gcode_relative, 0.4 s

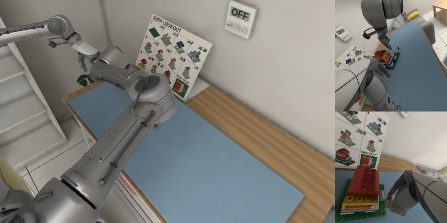R 654 93 914, -1 -1 -100, 60 -80 0, 2, tips 16 37 133, 19 63 135, 7 48 68, -12 47 60. L 593 377 945, 0 0 -100, -41 91 0, 52, tips 11 -4 134, 16 -97 135, 7 -47 80, -11 -43 71. Base. Camera 182 -453 1585, 51 46 -73, 66 -75 0

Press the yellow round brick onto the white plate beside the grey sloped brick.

T1 G91 G1 X2.2 Y16.1 Z-18.9 A-0.1 B0.1 C-0.8 S0.0
T2 G91 G1 X0.1 Y-0.4 Z0.1 A0.0 B0.0 C0.0 S51.7
